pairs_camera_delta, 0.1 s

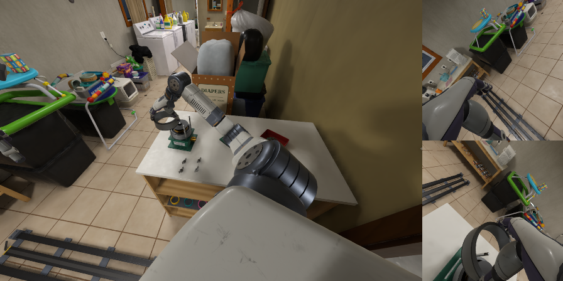R -225 -107 704, 1 58 82, -100 -5 5, 96, tips 15 -15 121, 21 114 119, 5 112 123, -12 107 121, -28 104 102. L -487 18 340, 0 70 72, 85 37 -37, 96, tips 15 12 123, 21 -106 124, 4 -106 125, -13 -107 122, -28 -104 102. Base. Head -58 46. Camera 661, 0 -70 -72

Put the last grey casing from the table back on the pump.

R: position x=+29 y=-29 z=+27 rotation rx=+0.1 ry=+0.1 rz=+0.0 thumb thumb_x=-4 thumb_y=+18 thumb_z=+3 index index_x=-1 index_y=-18 index_z=+6 middle middle_x=-1 middle_y=-14 middle_z=+2 ring ring_x=+0 ring_y=-6 ring_z=+1 little little_x=+0 little_y=+0 little_z=+0 | L: position x=+0 y=+0 z=+0 | base forward=+0 left=+0 turn_left=+0.0
